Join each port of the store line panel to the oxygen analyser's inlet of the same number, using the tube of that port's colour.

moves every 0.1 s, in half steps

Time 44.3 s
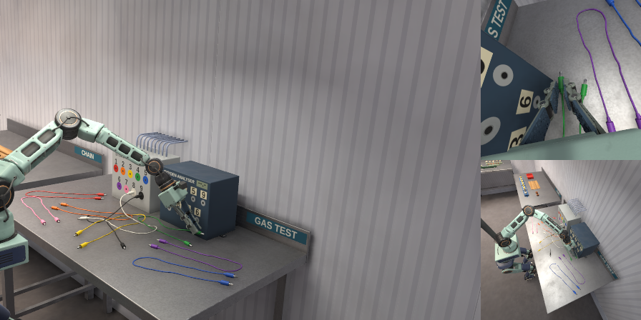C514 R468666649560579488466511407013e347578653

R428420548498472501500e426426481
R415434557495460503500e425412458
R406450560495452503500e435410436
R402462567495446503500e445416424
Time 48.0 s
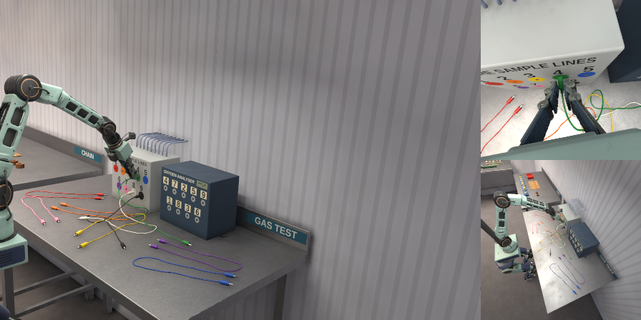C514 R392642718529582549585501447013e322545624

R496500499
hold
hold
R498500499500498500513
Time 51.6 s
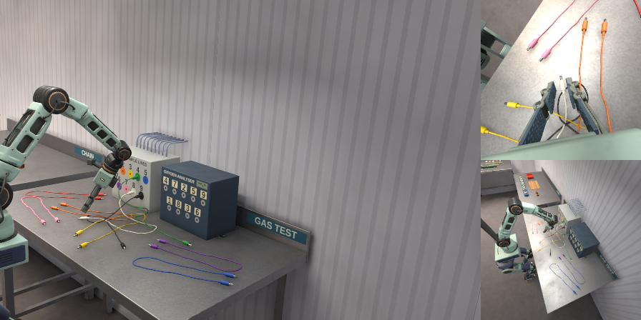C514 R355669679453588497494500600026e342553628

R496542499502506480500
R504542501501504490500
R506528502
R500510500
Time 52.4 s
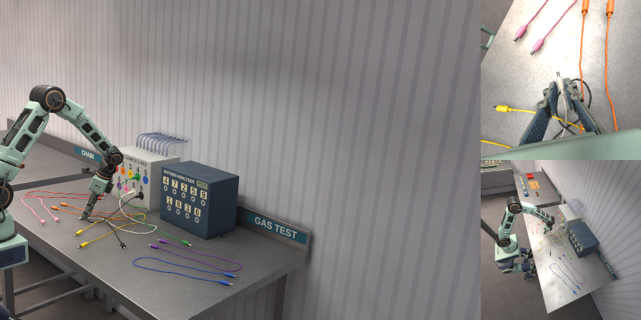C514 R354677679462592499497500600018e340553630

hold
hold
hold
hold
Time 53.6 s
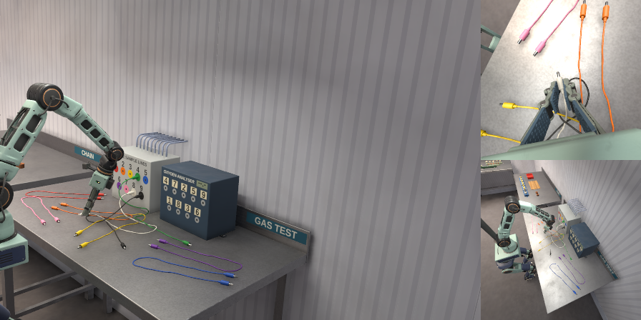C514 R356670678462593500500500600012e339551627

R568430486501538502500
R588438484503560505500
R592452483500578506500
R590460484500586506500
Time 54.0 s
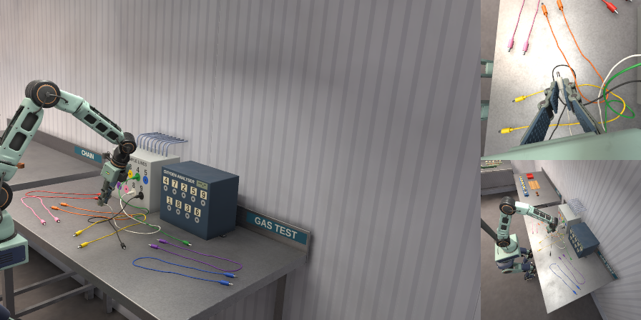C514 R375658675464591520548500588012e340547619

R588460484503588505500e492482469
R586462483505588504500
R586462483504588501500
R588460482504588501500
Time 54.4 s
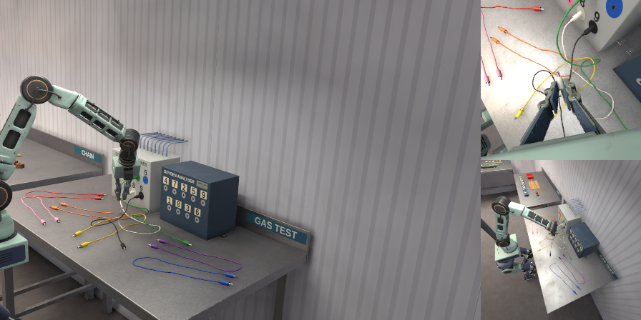C514 R394649672483589541592500539012e338544612

R588460482504590501500
R588460482504590501500
R587462481504590499500
R591466480505590497500
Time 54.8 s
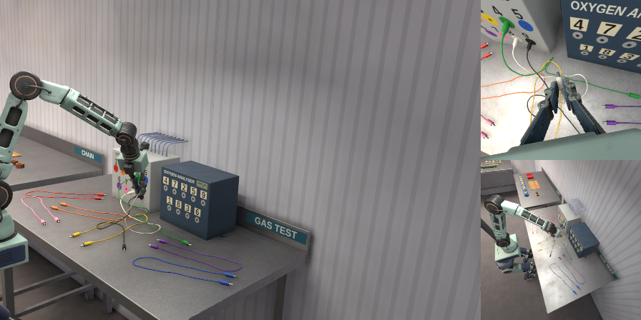C514 R414641668513588546596500472012e333540606

R593478481505584497500
R590510484504564499500
R582548488502542499500
R570584497501520498500e555538555
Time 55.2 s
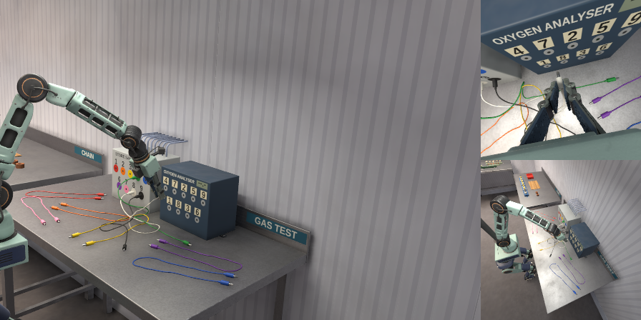C514 R433646665532587538576501435012e336543612

R550602506
R533586514
R518556516
R505526510
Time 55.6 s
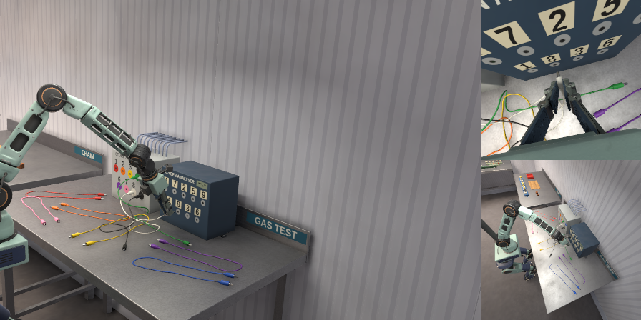C514 R439662667532587538576500435012e347551620

R501508504
hold
hold
R502502509500502500500
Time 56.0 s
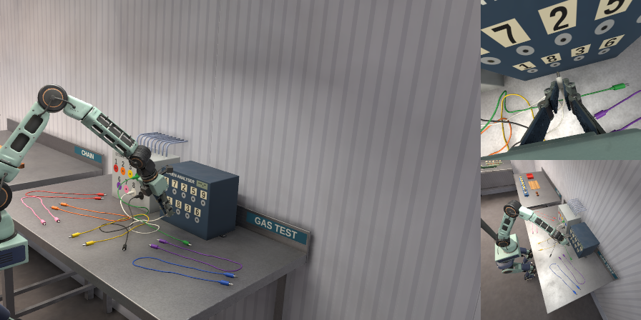C514 R440662668533587538576500435012e348551620

R506502516498504499500
R510502517
R511500513
R513498514
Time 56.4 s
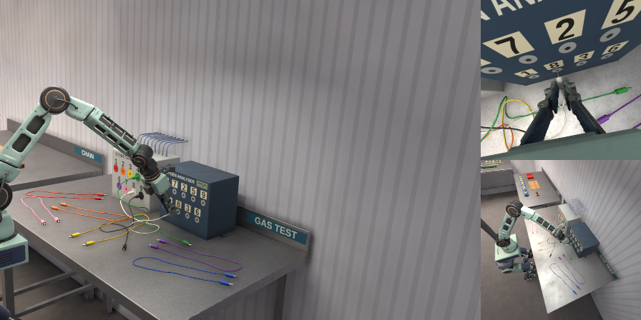C514 R442662671533587537574500433012e348553623

R514500517
R520500524
R526500532
R529502535
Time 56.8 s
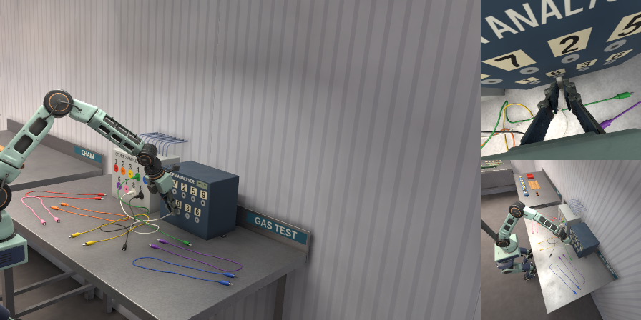C514 R444662674532588535575500433012e350556627

R533500539
R528500533
R526500532
R515500519
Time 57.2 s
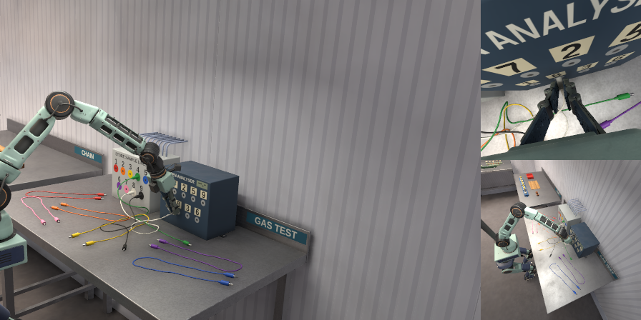C514 R445662674530589534575500433012e351558629

R504500507
R499500502
R498500499
R498500499
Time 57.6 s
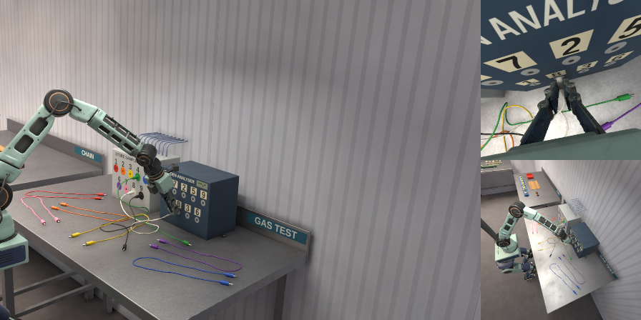C514 R444662674533587536575499433012e350555626

hold
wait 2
R498500499502500501514
R498498499
hold
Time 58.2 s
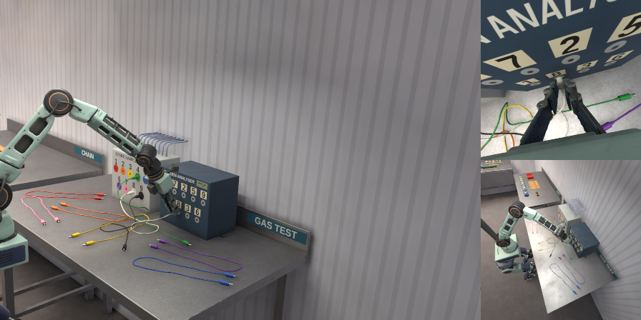C514 R444662674533587537574500433019e350555625

R499496498
R497496497
R497492495
R494482492
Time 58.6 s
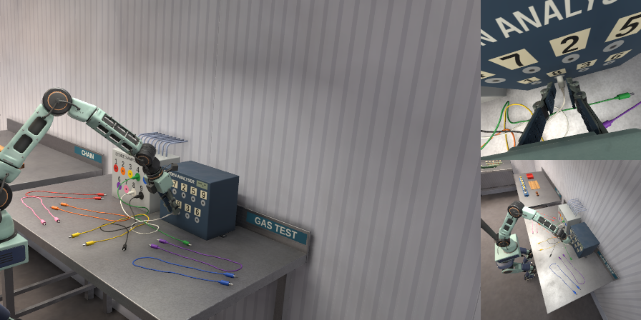C514 R444661674533587537574500433026e349554624

R489464488
R484426485500502500500e458472488
R482398484
R472396502498506501500
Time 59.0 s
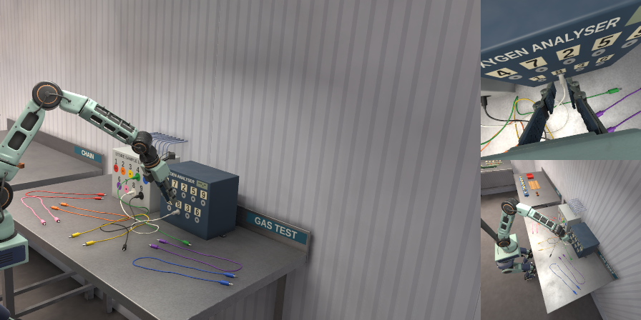C514 R440646671534586537574500433026e341548621

R460416522498510501500
R433446552500514500500
R410472568500518500500
R399490577500522500500
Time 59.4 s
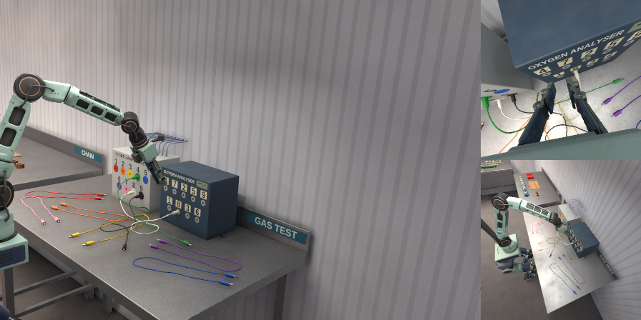C514 R426633680537587533567500425026e327543619

R399500577500524500500
R399500577500524500500e424508534
R396500578499524502500
R396502580499524502500
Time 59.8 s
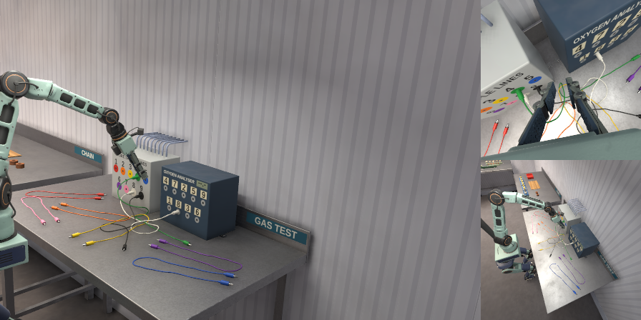C514 R404633696542587526552500415026e310544625

R398504579500526500500
R396508578500526500500
R394516578500524500500
R402530574502524501500e432556557
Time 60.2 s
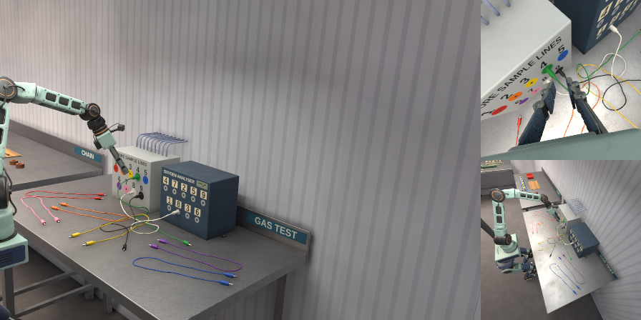C514 R382634713547587517535499406026e294553636

R404546572502524501500e437566561
R407560571500524500500e445574561
R412568566499524502500e456578560
R415572563501522502500
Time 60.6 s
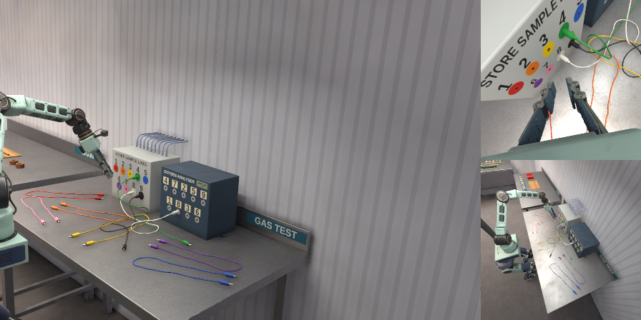C514 R361646728549587508517499401026e281569649

R418574562502518501500
R426576556500512500500
R439574545500508500500
R466558526
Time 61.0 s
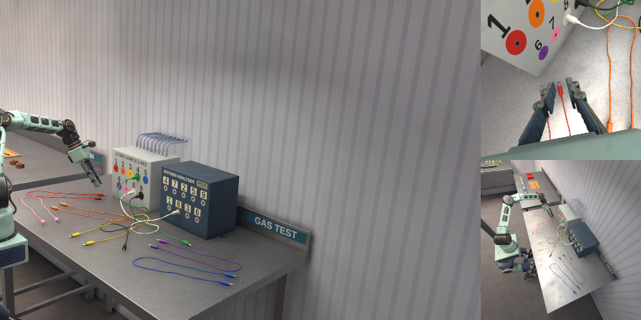C514 R345662740551586502506499400026e277585659

R487538511
R499516502
R500504500
hold
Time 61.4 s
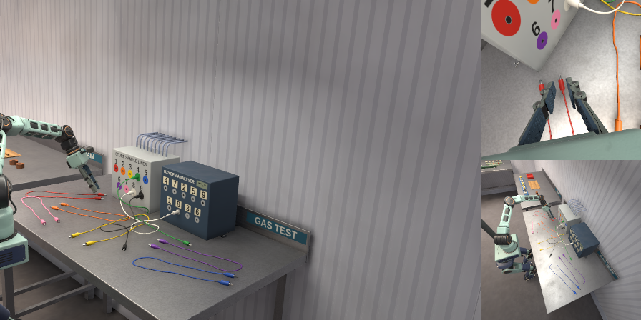C514 R343668741550586503506500400026e276588660

hold
R504520501
R505542504501502498500
R503550503
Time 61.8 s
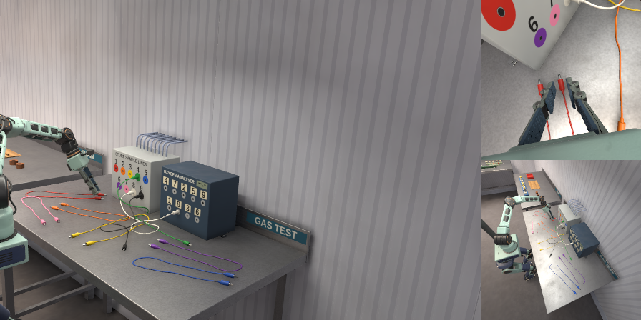C514 R344672741551586503505500400026e276590661

R502540501501500498474
R502522499
R500508500
hold
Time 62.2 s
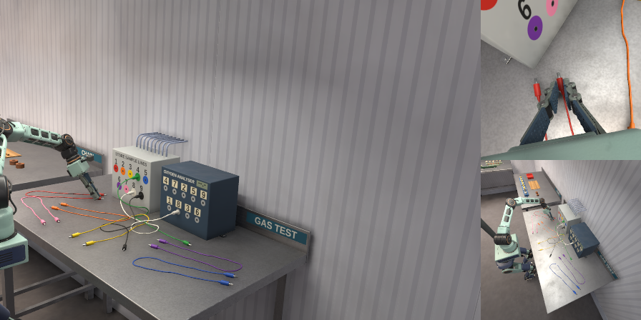C514 R344677742551586503505500400013e276593662

hold
hold
R500498500
R500480500
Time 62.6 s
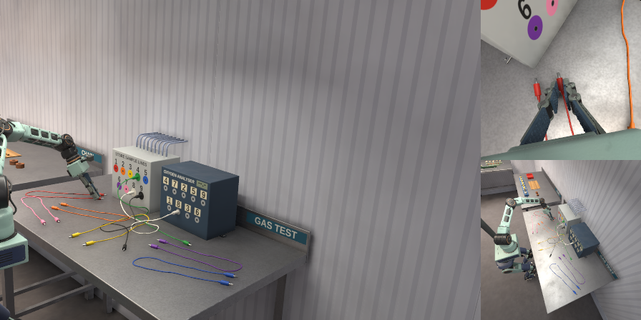C514 R344677742551586503505500400012e276593662

R504458495
R522432481500498500500e500460479
R542414464500494500500
R558410450500488500500
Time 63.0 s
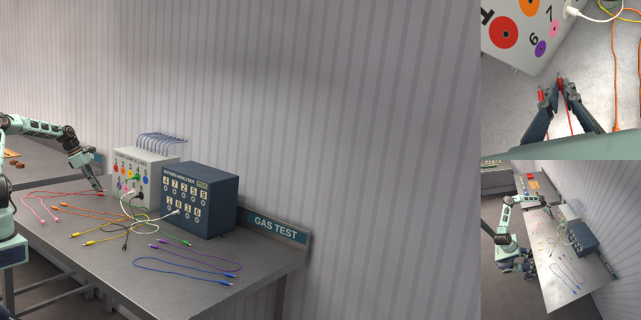C514 R348664738551586504508500400012e276584658

R568416443500482500500
R569424441500476500500
R570426439498474499500
R575432436498474499500
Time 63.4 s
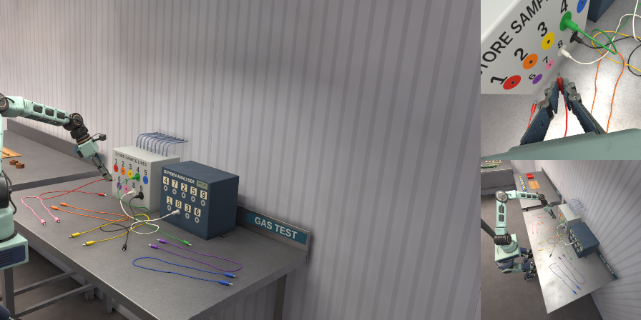C514 R363647725549586513525501403012e282564645

R582440432500474500500
R586456427500472500500
R589468423498472499500
R591480422498474499500e572452439
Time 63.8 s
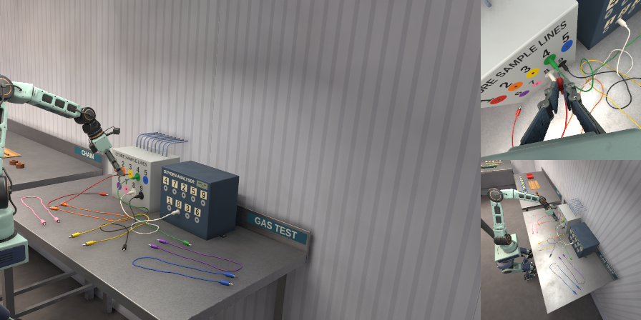C514 R382637709545586523544501410012e296548630

R591488422498474501500e573462442
R591494422499472502500e577468443
R594494421500472500500e574476446
R592492420500472500500e567484455
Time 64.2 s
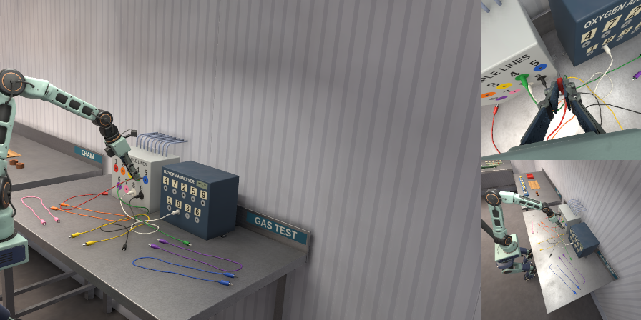C514 R402635692539587531562501421012e313541618

R589496423498474499500
R589508423498478499500
R580524431500484500500
R558552450501490498500
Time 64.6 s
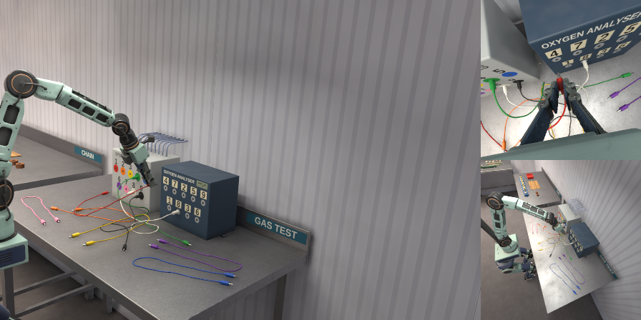C514 R421637677532587537574501433012e326541614

R534580474
R520598497499498498500
R516600511
R515578515e540530536
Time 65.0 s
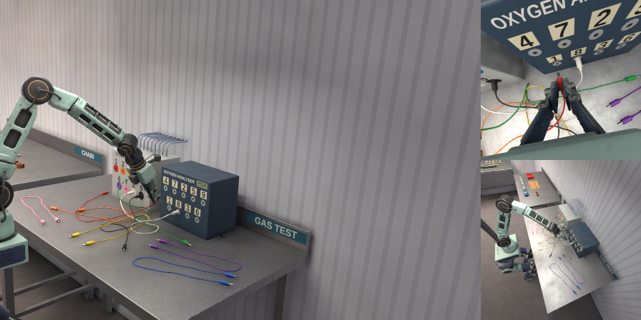C514 R427656675532587538576500435012e337546620

R513548514500500500500
R505518510
R501504502
hold
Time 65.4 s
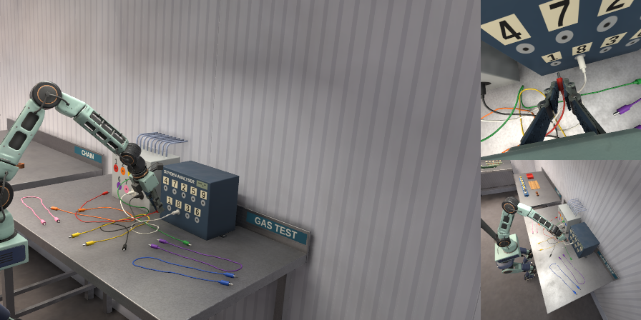C514 R428663677532587538576500435012e340550624

hold
R506500508
R511498513502498499500
R514498517
